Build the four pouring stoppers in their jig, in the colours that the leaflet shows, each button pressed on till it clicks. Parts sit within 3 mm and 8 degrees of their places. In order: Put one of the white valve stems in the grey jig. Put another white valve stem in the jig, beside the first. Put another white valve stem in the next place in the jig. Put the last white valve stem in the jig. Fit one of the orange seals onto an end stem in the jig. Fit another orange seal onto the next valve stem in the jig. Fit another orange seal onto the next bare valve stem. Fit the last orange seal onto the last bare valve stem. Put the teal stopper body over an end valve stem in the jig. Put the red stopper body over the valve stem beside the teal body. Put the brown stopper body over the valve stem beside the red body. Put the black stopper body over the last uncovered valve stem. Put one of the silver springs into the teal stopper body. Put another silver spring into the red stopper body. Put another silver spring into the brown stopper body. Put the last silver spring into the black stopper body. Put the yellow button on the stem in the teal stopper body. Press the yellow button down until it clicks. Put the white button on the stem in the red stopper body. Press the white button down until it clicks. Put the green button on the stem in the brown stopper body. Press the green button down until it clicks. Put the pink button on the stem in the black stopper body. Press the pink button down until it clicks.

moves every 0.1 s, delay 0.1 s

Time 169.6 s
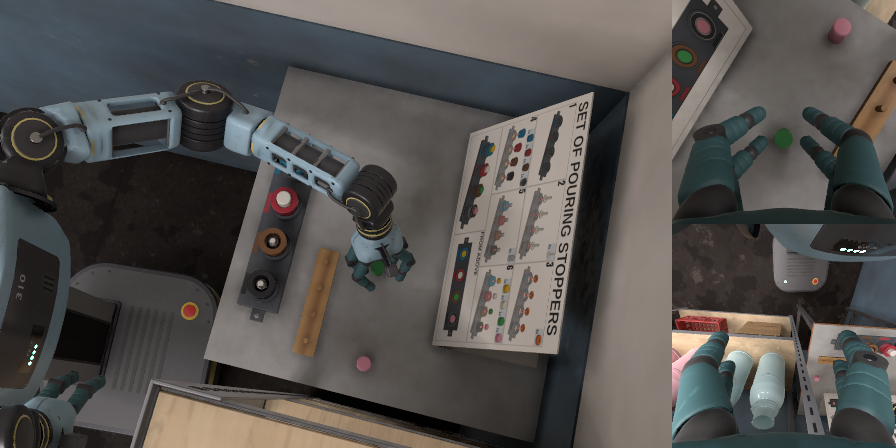C576 R416739241500600500517500599112t519434631i519566631m481566631r481434631e415717173 L523812306513591459405500469037t519527631i519473631m481474631r481527631e448768363

hold
hold
L499506500
L499512500
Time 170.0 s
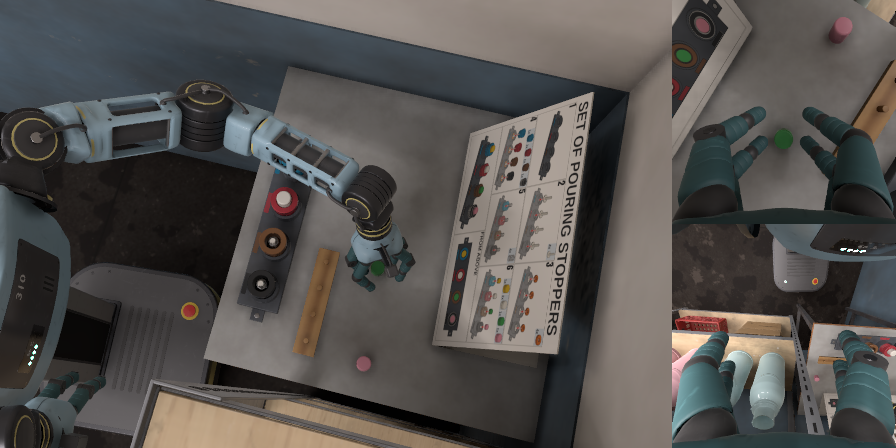C576 R416739241500600500517500599112t519434631i519566631m481566631r481434631e415717173 L523813305513590460405500469037t519527631i519473631m481474631r481527631e447768363

L499515500
L499513500
hold
hold
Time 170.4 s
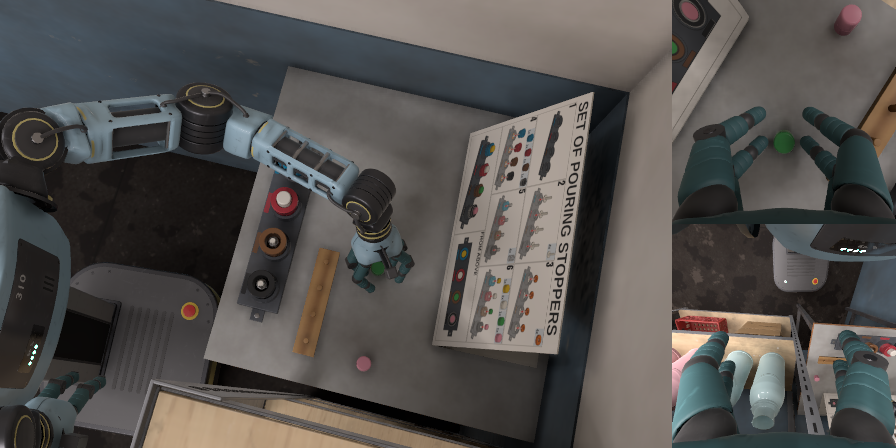C576 R417739241500600500517500599112t519434631i519566631m481566631r481434631e415717173 L523818305513590460405500469037t519527631i519473631m481474631r481527631e447770362

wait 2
L499500500t500494500i500505500m500504500r500494500
L499501500
Lt500494500i500505500m500504500r500494500
Lt500496500i500505500m500504501r500495500
